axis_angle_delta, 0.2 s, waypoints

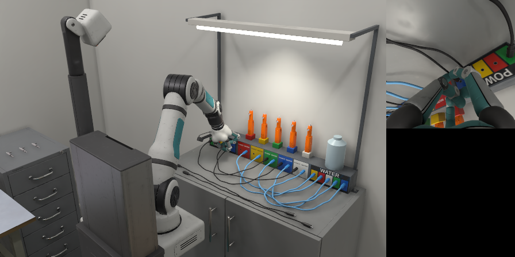R 675 254 46, 38 2 -92, 92 6 39, 39, tips 0 28 100, 6 0 142, 16 22 108, -16 22 108, -7 0 143. Base. Camera -586 -856 875, 63 67 -39, 72 -70 -3

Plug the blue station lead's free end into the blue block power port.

position: 0.1 0.0 0.0; rotation: 0.12 0.99 -0.02 0.7; gripper: 3.9; thumb: 0.0 0.0 -0.1; index: -1.2 0.0 -0.8; middle: 0.0 0.0 0.1; ring: 0.0 0.0 0.0; little: 1.3 0.1 -0.9
base: 0.0 0.0 0.0
